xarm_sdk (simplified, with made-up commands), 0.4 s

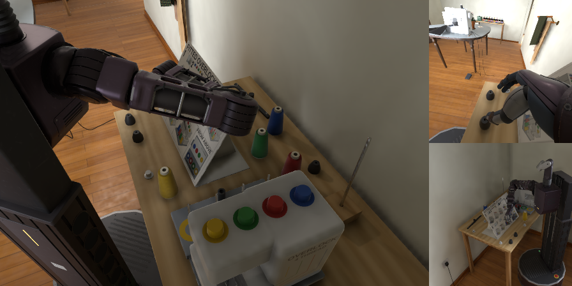R 306 -81 172, -27 48 -83, 88 48 -1, 52, tips 13 7 104, 20 71 105, 5 71 105, -8 34 55, -18 33 50. Base. Camera -359 -572 769, 66 23 -72, 30 -95 -2
arm.set_servo_cartesian([306.2, -80.5, 171.7, -179.2, -33.5, 118.2])
arm.set_gripper_position(546)
arm.move_thumb(12.9, 6.8, 104.3)
arm.move_index(19.6, 71.0, 105.2)
arm.move_middle(5.3, 71.3, 105.3)
arm.move_ring(-8.0, 34.0, 55.0)
arm.move_little(-17.6, 32.6, 50.1)
base.move(0.0, 0.0, 0.0)

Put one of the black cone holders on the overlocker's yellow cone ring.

arm.set_servo_cartesian([289.3, -57.7, 82.1, -179.5, -35.1, 120.7])
arm.set_gripper_position(551)
arm.move_thumb(13.5, 6.6, 104.5)
arm.move_index(19.6, 71.2, 105.2)
arm.move_middle(5.3, 71.5, 105.4)
arm.move_little(-17.4, 32.6, 50.2)
base.move(-0.1, 0.1, 0.0)
